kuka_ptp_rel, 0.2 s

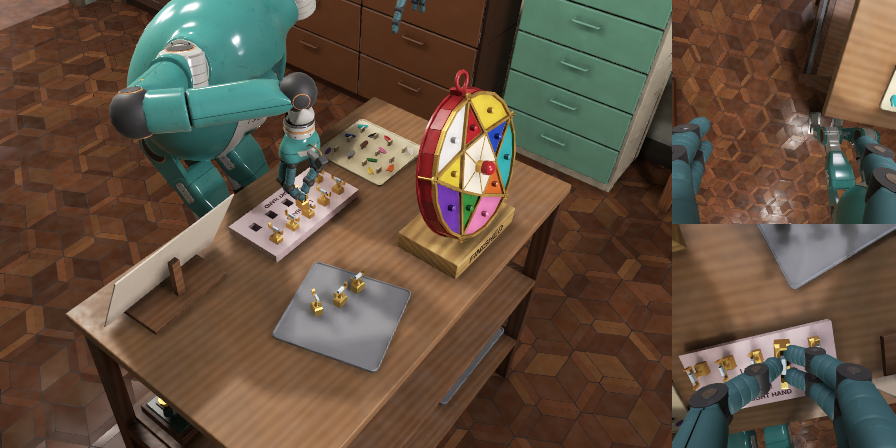R joints 129 96 -86 111 -72 92 -27, 464 -330 153, 1 -1 -100, -33 -94 0, 0, tips 0 -9 145, 12 8 146, -12 8 146. L joints 114 115 -60 121 -62 103 -51, 362 379 211, 1 0 -100, 0 -100 0, 126, tips 0 75 145, 12 -74 147, -12 -74 147. Torso joints 361. Base. Camera 1063 -1255 1090, -35 64 -68, 87 50 2

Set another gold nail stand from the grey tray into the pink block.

R: PTP_REL {A1 0.30, A2 -2.03, A3 1.84, A4 8.25, A5 1.18, A6 -1.17, A7 7.27}
R: GRIP(0.0)
